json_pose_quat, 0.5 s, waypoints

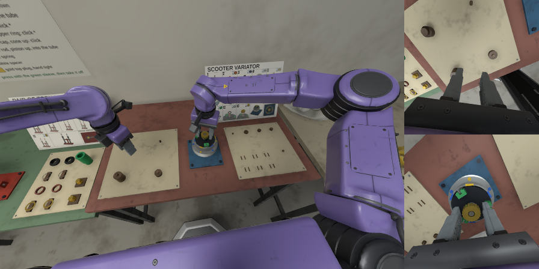R 471 -75 145, 0 0 -100, 39 92 0, 42. L 425 215 176, 0 0 -100, -62 -78 0, 34. Base. Head -9 53. Camera 124 -11 604, 60 -9 -79, -15 -99 0
{"right": {"position": [0.471, -0.075, 0.145], "rotation": [0.003, 0.197, 0.980, -0.001], "gripper": 0.042}, "left": {"position": [0.425, 0.215, 0.176], "rotation": [0.000, 0.944, -0.330, 0.001], "gripper": 0.034}, "base": [0.000, 0.000, 0.000], "head": [-0.150, 0.919]}

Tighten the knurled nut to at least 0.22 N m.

{"right": {"rotation": [0.002, 0.188, 0.982, 0.000], "gripper": 0.000}, "left": {"position": [0.425, 0.216, 0.176]}}
